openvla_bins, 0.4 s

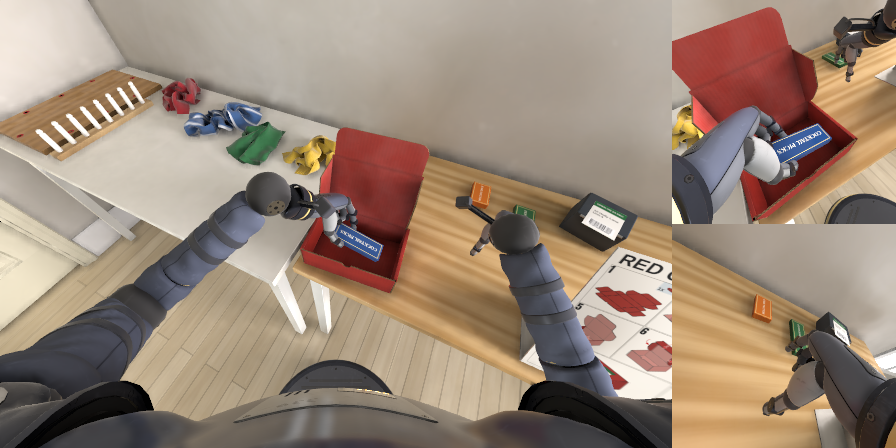R 388 36 657, 5 47 88, 72 -62 30, 62, tips 15 -6 124, 15 99 125, 7 44 74, -10 40 67, -21 40 59. L 25 22 581, 34 71 61, -57 67 -47, 24, tips 14 -19 124, 15 -72 125, 7 -45 63, -10 -43 56, -22 -42 51. Base. Head 0 55. Camera 1431, 0 -57 -82

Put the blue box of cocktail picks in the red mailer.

135 125 132 126 150 164 166 128 128 128 128 128 128 128 128 128 128 128 128 128 128 128 128 128 128 128 128 129 25 128 128 128 128 128 128 128 128 128 128 128 128 128 128 128 128 128 128 128 128
